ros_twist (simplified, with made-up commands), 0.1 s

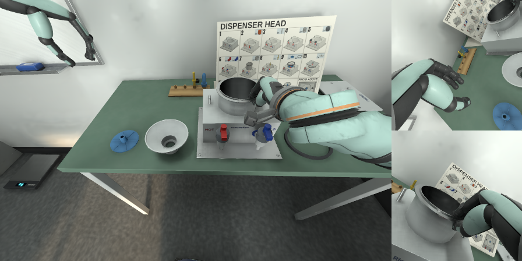R 594 -76 151, 49 25 -83, 87 -4 50, 0, tips 3 37 102, 18 39 104, 5 44 105. L 529 312 286, 0 0 -100, -91 42 0, 26, tips 12 -20 104, 21 -58 106, 5 -59 106. Base. Camera 258 15 392, 65 14 -75, 15 -99 -5

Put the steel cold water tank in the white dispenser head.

right_twist: {linear: {x: 0.003, y: -0.003, z: -0.024}, angular: {x: 0.00, y: 0.00, z: 0.00}}
right_gripper: {position: 0.000}
right_thumb: {thumb_x: 0.000, thumb_y: 0.000, thumb_z: 0.000}
right_index: {index_x: 0.000, index_y: 0.000, index_z: 0.000}
right_middle: {middle_x: 0.000, middle_y: 0.000, middle_z: 0.000}
left_twist: {linear: {x: 0.000, y: 0.000, z: 0.000}, angular: {x: 0.00, y: 0.00, z: 0.00}}
left_gripper: {position: 0.026}
left_thumb: {thumb_x: 0.000, thumb_y: 0.000, thumb_z: 0.000}
left_index: {index_x: 0.000, index_y: 0.000, index_z: 0.000}
left_middle: {middle_x: 0.000, middle_y: 0.000, middle_z: 0.000}
cmd_vel: {linear: {x: 0.000, y: 0.000}, angular: {z: 0.00}}
